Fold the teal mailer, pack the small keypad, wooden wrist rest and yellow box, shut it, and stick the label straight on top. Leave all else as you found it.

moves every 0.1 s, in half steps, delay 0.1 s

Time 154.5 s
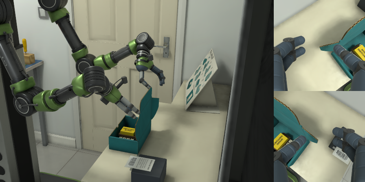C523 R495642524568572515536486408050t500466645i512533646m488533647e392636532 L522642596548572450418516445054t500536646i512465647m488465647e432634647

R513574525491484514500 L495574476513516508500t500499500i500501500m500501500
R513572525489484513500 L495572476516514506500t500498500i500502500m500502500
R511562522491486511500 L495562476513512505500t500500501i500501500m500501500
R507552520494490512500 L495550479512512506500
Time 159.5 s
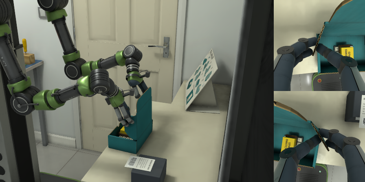C523 R492660537546588492484499401000t500496644i512508646m488518645e384639542 L508660588542588480456501410000t500502644i512489647m488481645e416639644

R490506524503544488500m500494498 L479508488491456491500
R490508524502544486500 L477508489490456490500
R489508523502544486500 L477508489490456490500
R484514522500532483500 L474514494489468485500
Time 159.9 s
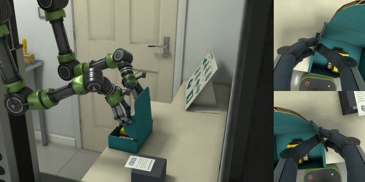C523 R490661540548586481459502409000t500496644i512508646m488517645e375641546 L505661587550586488481498402000t500502644i512489647m488481645e407641646

R472524520498512477500 L467522502488488479500
R463532517493494473500 L460532509489508474500
R456540514491484470500m500496499 L456538514491518470500
R458546510489480471500 L459544515493520470500
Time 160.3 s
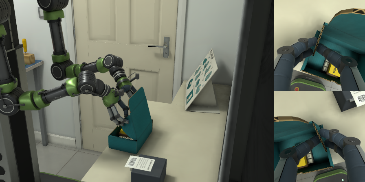C523 R487663543556579474449507414000t500496644i512508646m488516645e364643548 L501663587560579489492493401000t500502644i512489647m488481645e396643651

R461550508487480475500 L464546516496520471500
R466554505485480479500 L469550515500520473500
R470558502484482484500 L473552514502518476500
R474558501489486491500t500510495i500491497m500498499 L475552510504514485500
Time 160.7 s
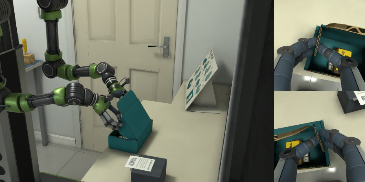C523 R481668545571566475461508408000t500494645i512507645m488514644e349642549 L496669589572566479479492403001t500503644i512490647m488481645e384642658

R487536499 L488528504
L494512499502504496500i500514495
hold
R499512496
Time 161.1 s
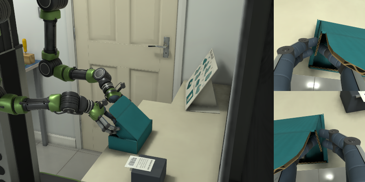C523 R478674545576561476467505406000t500493645i512506645m488512644e344642550 L492676591575561476473495404001t500504645i512490646m488481645e379642660

R499512496500500503500
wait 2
R499506498t500509496i500495499 L500504497t500489494i500516494m500502499
R497502500t500503499i500498500 L499506498t500483490i500521491m500507498
R490496503t500499500i500501500m500501500 L496508498t500482489i500521490m500508497
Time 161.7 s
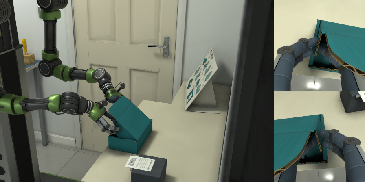C523 R478674545576560476467505406000t500492645i512506645m488512644e344642550 L492676591575561476473496404001t500504645i512490646m488481644e379642661

R480486507499500506500t500498500i500502500m500502500 L494508499t500481489i500523490m500507498
R464472511498500511500t500497499i500503499m500504500 L494508499
R449460507497500517500t500496499i500504499m500505500
R443466472498500518500t500485500i500513501m500515502
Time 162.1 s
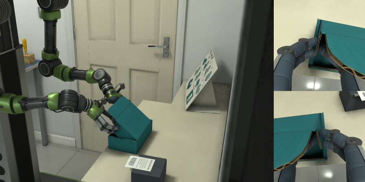C523 R475673546574563476466504406005t500490645i512509645m488514644e342641549 L492676591576561476473496404000t500503644i512490646m488486643e378642661

R445478431501502519500t500478501i500522502m500523503
R449490399504502519500t500473501i500527502m500529503
R462494392506498518500t500472500i500529501m500530501
R502490410512488516500t500476499i500526500m500525500
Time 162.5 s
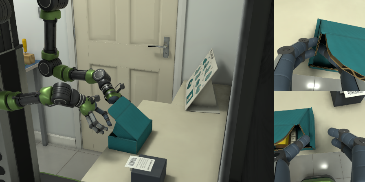C523 R466668538567571476466500406046t500469646i512528647m488535647e339641553 L492676591576561476473496404000t500503644i512490646m488486643e378642661

R548486433518476514500m500514499
R583480450522468514500m500504499
R595480464525464514500m500497500
R593484482525462514500t500499500
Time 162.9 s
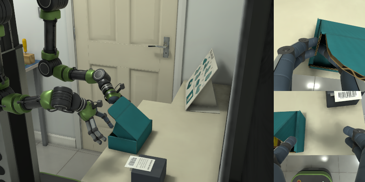C523 R470667525562578490477506403093t500446645i512553647m488558647e356643550 L492676591576561476473495404000t500503644i512490646m488486643e378642661

R588488506524460512500
R581496540521458509500
R575504570520458508500
R571512592520458508500
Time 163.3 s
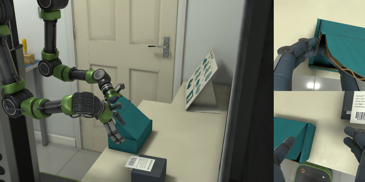C523 R486665525555582515499519402093t500445645i512554647m488555647e379640538 L492676591576561476473496404000t500503644i512490646m488486643e378642661

R571514602520458508500
R570514607519458506500
R567516607519458506500
R558526598517466507500 Lm500505498
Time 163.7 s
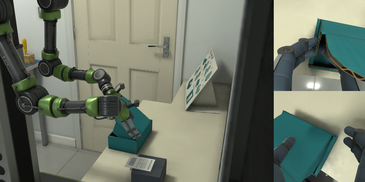C523 R498667542545581538522531408093t500445645i512554647m488555647e396634535 L492676591576561476473496404000t500503644i512490646m488486643e378642661

R547538582515476507500
R524548554509494509500
R504552526504508509500
R495538506500512507500
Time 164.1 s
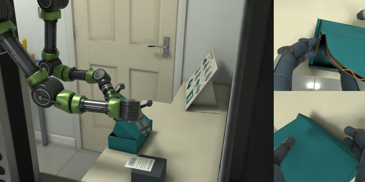C523 R507673557534579551534540415093t500445645i512554647m488555647e411627535 L492676591576561476473495404000t500503644i512490646m488486643e378641661

R493522500
hold
hold
hold
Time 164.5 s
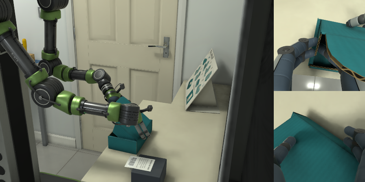C523 R506678558534580550529542414093t500445645i512554647m488555647e410627536 L492676591576561476473496404000t500503644i512490646m488486643e378641661

R493502500494502499500 L496506501
R488506501489504498500 L494508499
R485508503482502496500 L493510497
R485510506481498494500t500501501 L493508497
hold
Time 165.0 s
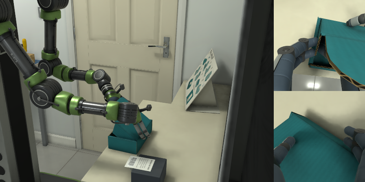C523 R506678558536581546527538411094t500444645i512554647m488555647e407629537 L492678591575561476473496404000t500503644i512490646m488486643e378641661

Rt500502501 Lt500482490i500522490m500506497
R491514504493496500500
hold
hold
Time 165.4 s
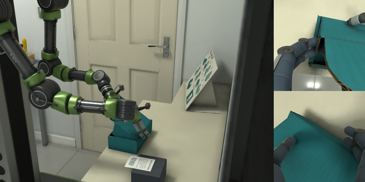C523 R505678558537582543529533410093t500444645i512554647m488555647e406630538 L491678591575561476473496404000t500503645i512490646m488486643e377641661

hold
L497496500t500490495i500512496m500503498
Rt500502501 L496496501t500500499i500501500m500499500
L486490505501502502500t500501500i500499500m500498500
L477480509502504503500t500502500i500498500m500497501
Rt500503501 L464466521507510507500t500503499i500497499m500496500
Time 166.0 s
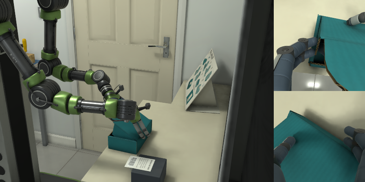C523 R505678558537583543529533410094t500443646i512554647m488555647e406630538 L490678591575562476473496404001t500505645i512488647m488485643e377641662

L458460535513514511500t500512500i500494499m500492501
R494506502 L478466562513512515500t500515500m500493502
R494508502494498499500t500504500 L506478587510508517500t500515500i500496500m500496502
R494512505487494495500 L529488605507504517500t500510500m500500502
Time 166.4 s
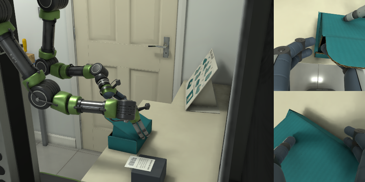C523 R505679558537583542529532410094t500444646i512554647m488555647e405630538 L485673596570567475467499406017t500515645i512483646m488478645e373640662

R490518507477490489500 L532492600506500515500t500506500m500503501
R489522508470488485500 L505484545507500513500t500502500m500505500
R490520507466488483500 L474476477504500509500t500496500m500505500
R494520505464492484500t500504501 L451472422503500508500t500495500m500503500
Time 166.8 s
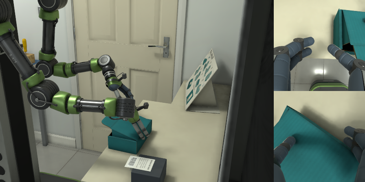C523 R504681559539585536534523409093t500444645i512554647m488555647e404631540 L489671612563574476465500406027t500525645i512482646m488479646e375641657

R494518505466494483500 L443476400
R494516502475496489500 L451490395t500497500
L460508393
L470522393
